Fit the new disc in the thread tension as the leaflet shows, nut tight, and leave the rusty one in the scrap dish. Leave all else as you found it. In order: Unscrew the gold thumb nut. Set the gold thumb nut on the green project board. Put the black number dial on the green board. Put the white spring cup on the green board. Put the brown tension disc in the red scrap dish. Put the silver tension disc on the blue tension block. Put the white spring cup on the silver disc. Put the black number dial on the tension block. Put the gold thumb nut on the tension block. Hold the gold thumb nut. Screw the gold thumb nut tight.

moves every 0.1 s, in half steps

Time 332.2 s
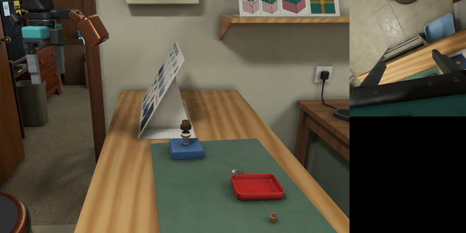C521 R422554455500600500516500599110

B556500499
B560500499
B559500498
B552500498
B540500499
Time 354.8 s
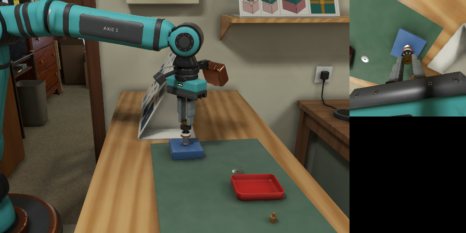C521 R508590467501600500429500570021

R497498501500506500508
R496498499500520500500
R498498499500554500500
R498498499500590500500
R498498499500616500500
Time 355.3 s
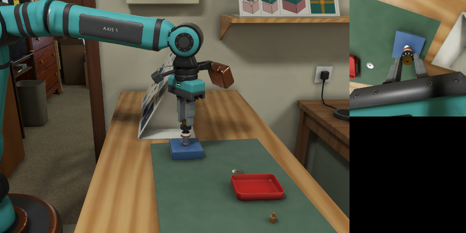C521 R508590467500600500449500586029

R497498501500626500500
R497498501500630500500
R497498501500630500500
R499498502500630500500
R499498502500628500500
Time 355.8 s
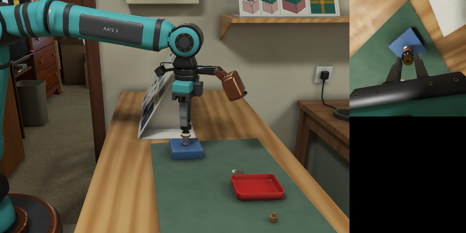C521 R508590467500600500539500592029

R499496502500628500500
R498496499500628500500
R498496499499630502500
R498498499499630502500
R499498502499630502500
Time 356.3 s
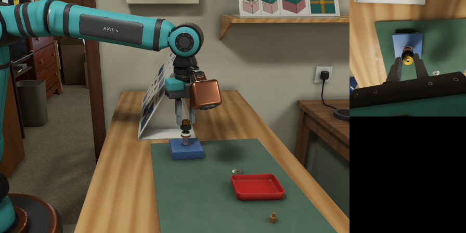C521 R508590467500600500598500522029

R497498501500630500500
R497498501500628500500
R497498501500628500500
R499498502500628500500
R499498502500630500500
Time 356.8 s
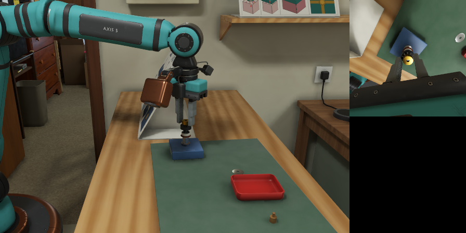C521 R508590467500600500575500434029

R498496499500630500500
R498498499502622501500
R498498499502588501500
hold
hold
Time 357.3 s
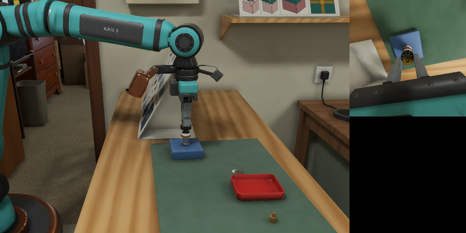C521 R508590467500600500509500400029

R497496501500502500495
hold
R497496501500500500495
hold
R497498501500500500495
hold
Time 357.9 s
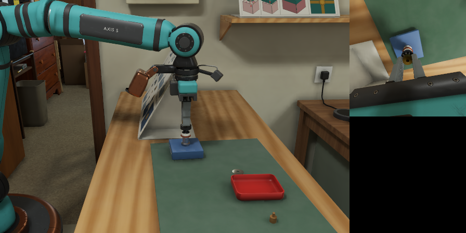C521 R508590467500600500508500400021

R497498501500492500500
R497498501500456500500
R499498502500416500500
R500498500500384500500
R500498500500372500500
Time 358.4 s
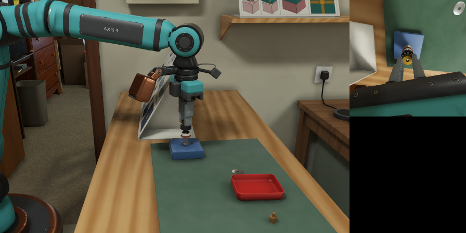C521 R508590467500600500553500415021

R499498502500370500500
R499498502499370497500
R499498502499370497505
R499498502501368498500
R499498502500368500500
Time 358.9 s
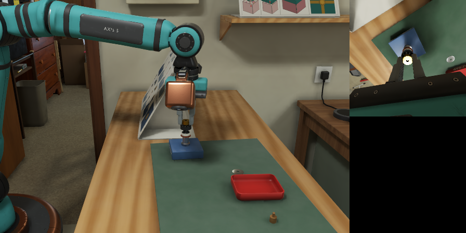C521 R508590467500600500600500494021

R498498503500368500500
R496498502501368498500
R496498502501368498500
R496498502501370498500
R496498502500370500500
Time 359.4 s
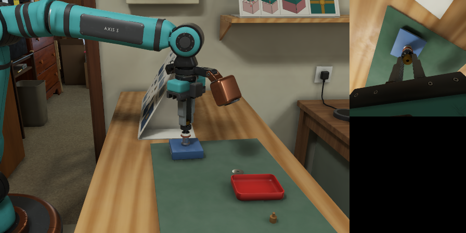C521 R509590467500600500562500579021

R496498502500370500500
R496498502500368500500
R496498502502368501500
R494498501502368501500
R496498499502368501500
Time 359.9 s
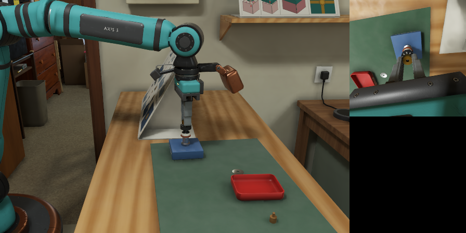C521 R509590467500600500470501596021

R496498499502376501500
R496498499502412501500
hold
hold
R496498499500496500500
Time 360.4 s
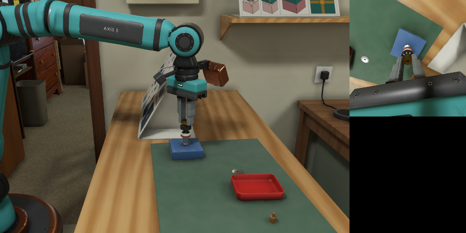C521 R509590468500600500429500571021

hold
hold
R496498499499502502500
hold
hold
hold
R497498501500500500500
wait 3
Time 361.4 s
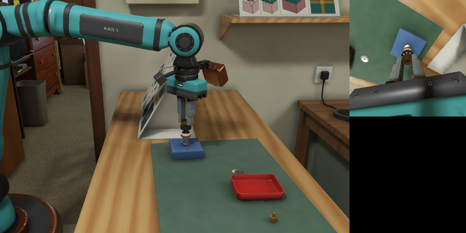C521 R509590468500600500428500569021

R497498501500500500500
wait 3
R497498501500510500510
R496498499500522500508
R497498498500558500500
R497498498500592500500
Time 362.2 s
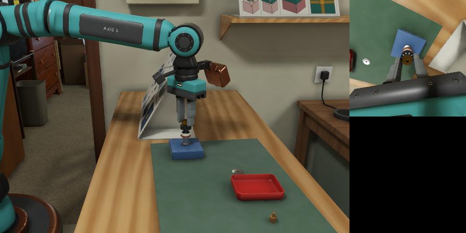C521 R508590467500600500437500577029

R498498499500618500500
R499498502500626500500
R499496502500628500500
R497496501500630500500
R497496501500630500500
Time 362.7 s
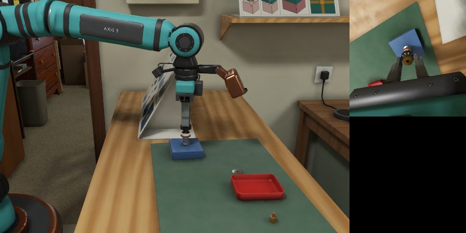C521 R508590467500600500521500598029

R497498501500630500500
R499498502500628500500
R498498499499628502500
R498496499499630502500
R498496499499630502500
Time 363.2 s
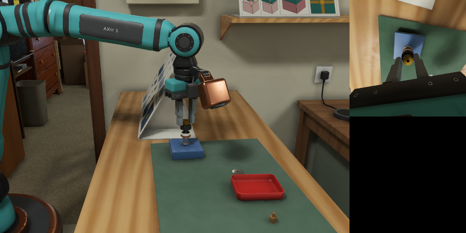C521 R508590467500600501592500540029

R499496502500630500500
R499498502500628500500
R497498501500628500500
R497498501499628502500
R497496501499630502500
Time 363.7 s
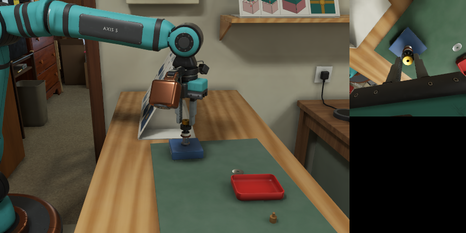C521 R508590467500600500586500449029

R499496502500630500500
R500498500500630500500
R498498499500622500500
R498498499502586501500
R497498501502546501500
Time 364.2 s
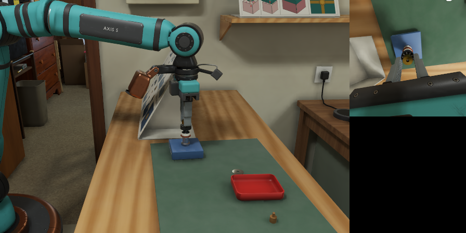C521 R508590467500600500514500401029

hold
R497498501500502500495
hold
R498496499500500500495
hold
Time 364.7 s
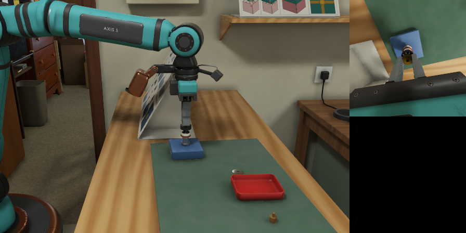C521 R508590467500600500508500400021

R500496500500500500495
hold
R499496502500492500500
R497496501500458500500
R497496501501416498500
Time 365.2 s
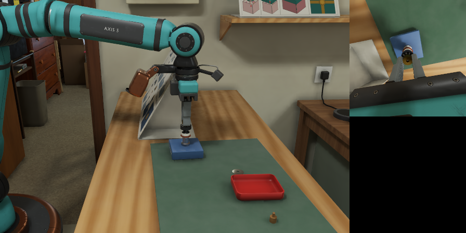C521 R508590467500600500514500401021

R497496501501384498505
R497496501500372500500
R497496501498370499500
R497496501498370499500
R497496501498368499500
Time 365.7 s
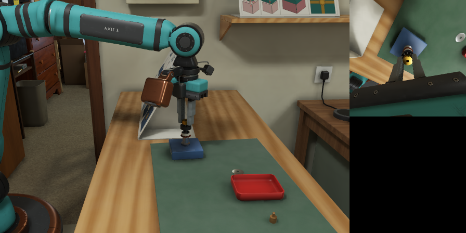C521 R508590467500600500586501449021

R497496501498368499500
R497496501500368500500
R497498501501370498500
R497498501501370498500
R497498501501368498500
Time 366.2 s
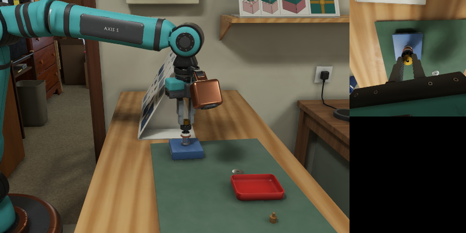C521 R508590467500600500591500541021

R497498501500368500500
R497498501500368500500
R497498501500370500500
R497498501501370498500
R497498501500368500500
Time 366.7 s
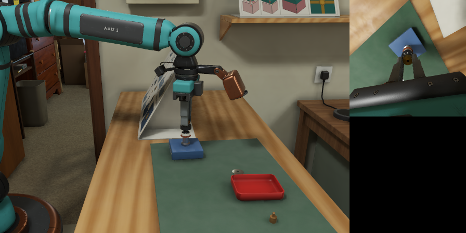C521 R508590467500600500518500598021

R497498501500368500500
R497498501502368501500
R497498501502376501500
R497498501502412501500
hold
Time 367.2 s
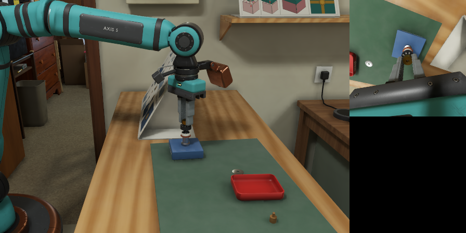C521 R508590467500600500434500575021

hold
R497498501500496500500
hold
hold
hold
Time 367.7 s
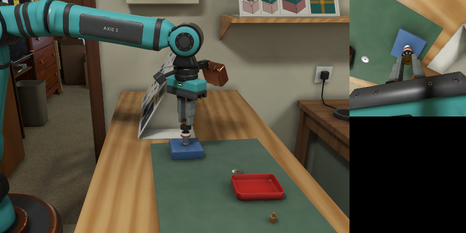C521 R508590467500600500429500570021

R497498501500508500510
R497498501500520500508
R497498501500554500500
R498498499500590500500
R498496499500616500500
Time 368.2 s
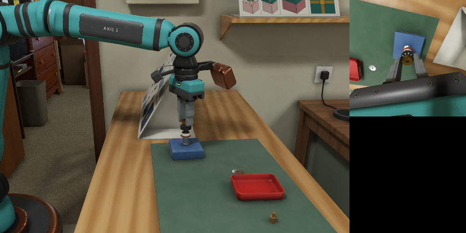C521 R508590467500600500457500590029

R498496499500628500500
R497496501500630500500
R499498502500630500500
R499498502500628500500
R499498502500628500500
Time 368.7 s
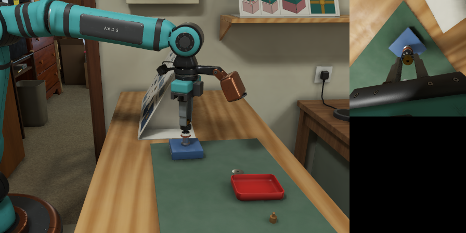C521 R508590467500600500548500588029

R497496501500630500500
R497496501500630500500
R497496501500630500500
R497498501499628502500
R498498499499628502500
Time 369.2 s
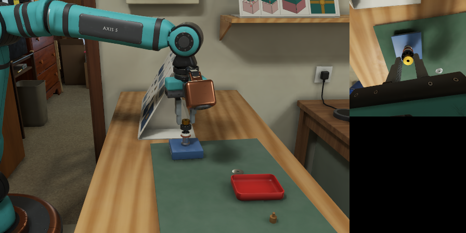C521 R508590467500600501599500513029

R500498500499628502500
R500498500500630500500
R499496502500630500500
R497496501500630500500
R497496501500628500500
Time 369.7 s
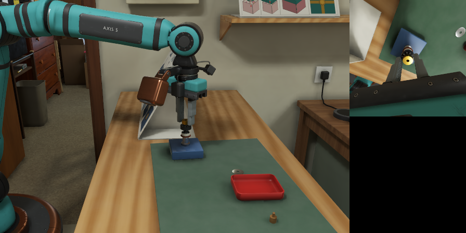C521 R508590467500600500568500427029

R497498501500628500500
R497498501502622501500
R498498499502588501500
hold
hold
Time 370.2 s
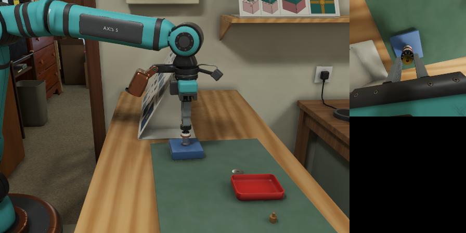C521 R508590467500600500508500400029

R499498502500502500495
hold
R499498502500500500495
R497496501500500500495
hold
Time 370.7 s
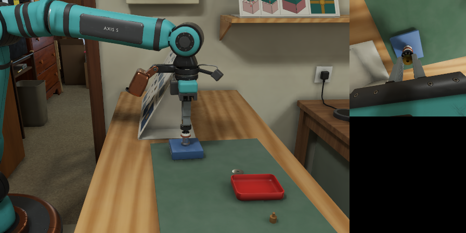C521 R508590467500600500508500400021

R497496501500500500495
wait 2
R497496501500492500500
R497496501500458500500
R497496501500416500500
R497496501500384500500
R497496501500372500505
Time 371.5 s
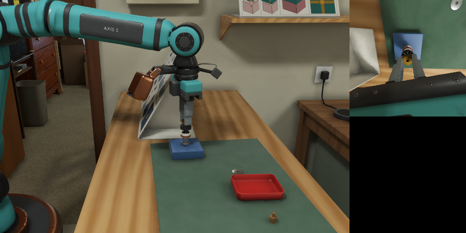C521 R508590467500600500544500410021

R497496501500370500500
R497496501498370499500
R497496501498368499500
R497496501501368498500
R497498501501368498500
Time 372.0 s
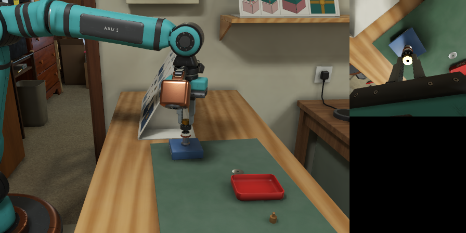C521 R508590467500600500599500485021

R497498501501370498500
R497498501500370500500
R497498501500370500500
R497498501500368500500
R497498501501368498500
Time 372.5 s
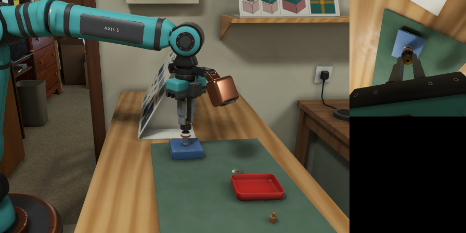C521 R508590467500600500569500572021

R497498501501368498500
R497498501501368498500
R497498501500368500500
R497498501500370500500
R497498501500370500500
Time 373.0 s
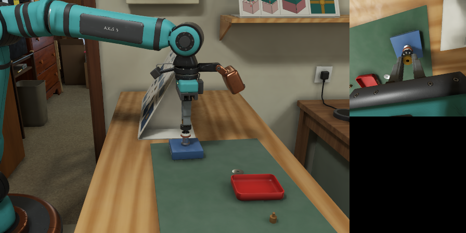C521 R508590467500600500480500598021

R497498501500376500500
R497498501500410500500
hold
hold
hold
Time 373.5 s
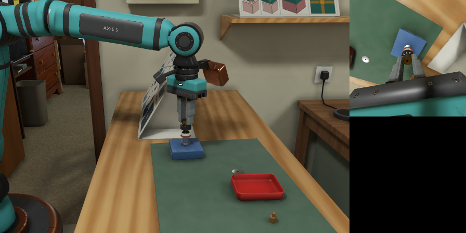C521 R508590467500600500429500571021

hold
R497498501502506501510
R497498501502518501508
R497498501500554500500
R498498499500590500500
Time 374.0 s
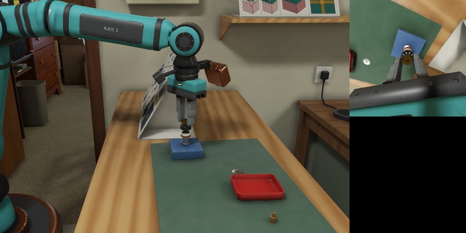C521 R508590467500600500437500578029

R497496501500618500500
R498496499500626500500
R497498501500630500500
R497498501500630500500
R497498501500630500500
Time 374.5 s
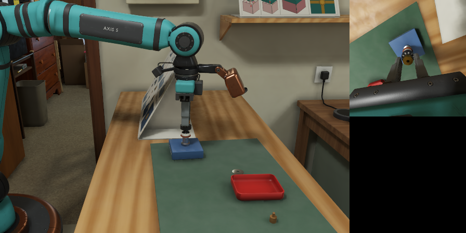C521 R508590467500600501521499598029

R497496501500628500500
R499496502499628502500
R499498502499628502500
R500498500499630502500
R498498499500630500500
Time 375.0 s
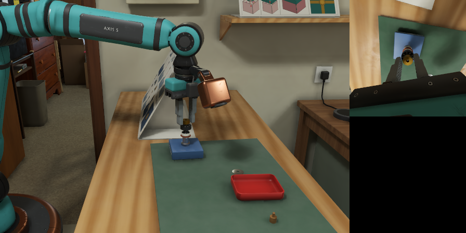C521 R508590467500600501592500540029

R498498499500630500500
R497498501500628500500
R497498501499628502500
R499496502499628502500
R499496502499630502500
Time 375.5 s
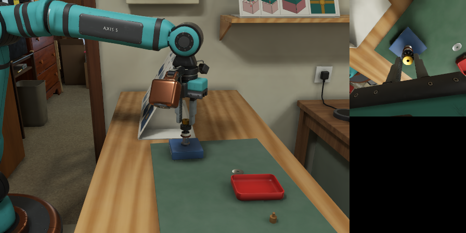C521 R508590467500600500586500449029

R500498500500630500500
R498498499500630500500
R498498499500622500500
R497498501502586501500
R497498501502546501500
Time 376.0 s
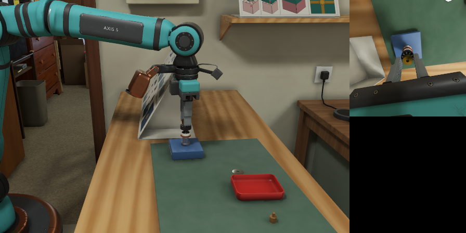C521 R508590467500600500514500401029

hold
R497496501500502500495
hold
hold
R497498501500500500495
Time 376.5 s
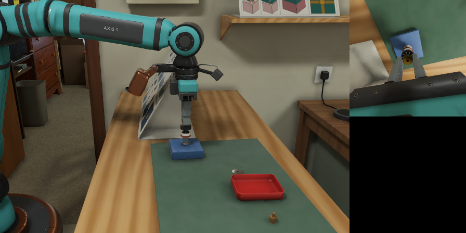C521 R508590467500600500508500400024

hold
R497498501500500500495
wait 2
R497498501500494500500
R497498501500460500500
R498498499500420500500
R500498500500388500500
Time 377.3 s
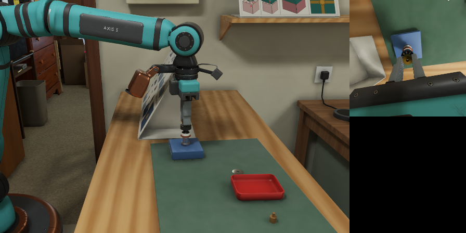C521 R508590467500600500526500404021

R500498500500376500500
R499498502501374498500
R499498502501374498505
R499498502499374497500
R499498502499374497500
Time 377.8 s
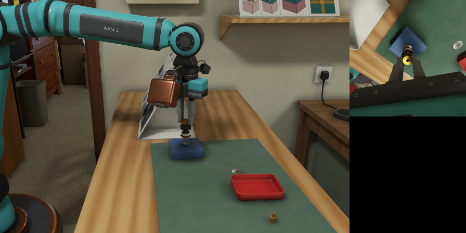C521 R508590467499600500593501462021

R499498502499374497500
R499498502500374500500
R497498501500374500500
R496498502501374498500
R496498502501374498500
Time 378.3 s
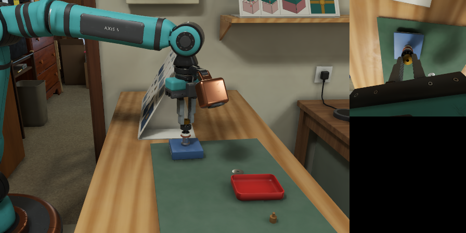C521 R508590467500600500586500551021

R496496502501374498500
R496496502500374500500
R497494501500374500500
R497494501500374500500
R497494501502380501500
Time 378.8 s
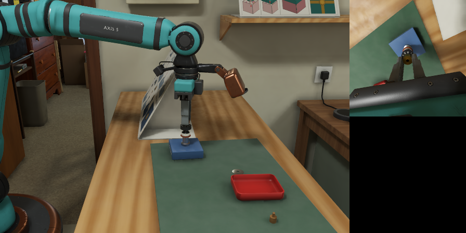C521 R508589467500600499511500599021

R497494501502414501500
R497494501
hold
hold
hold
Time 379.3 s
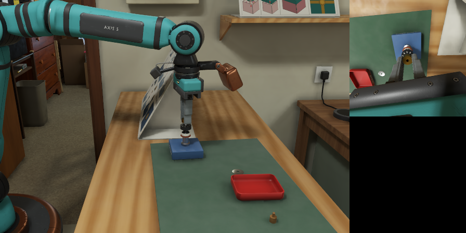C521 R508589467500600500474500596021

R497484501
R498474496
R506468477500504500500
R515472452500512500500
R525482430500524500500
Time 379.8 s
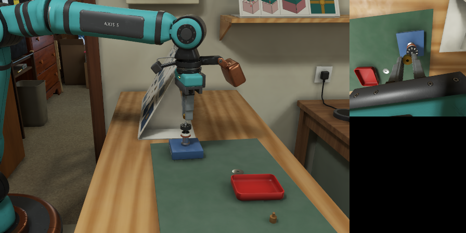C521 R510584463500600500477499597021

R530492416500536500500
R534500403498544499500
R538508393498548499500
R538524393498548499500
R535540401500548500500
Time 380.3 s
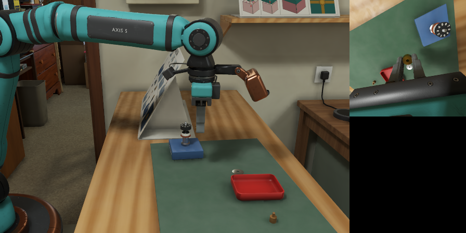C521 R518586442500600501509499600021

R530566416500542500500
R524586432498534499500
R518604452498524499500
R510608471498518499500
R504592486500512500500
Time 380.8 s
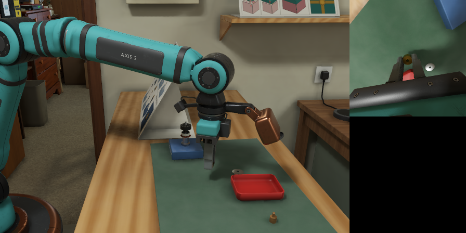C521 R522606430500600501531499595021

R501564496500508500511
R498532499
hold
hold
hold
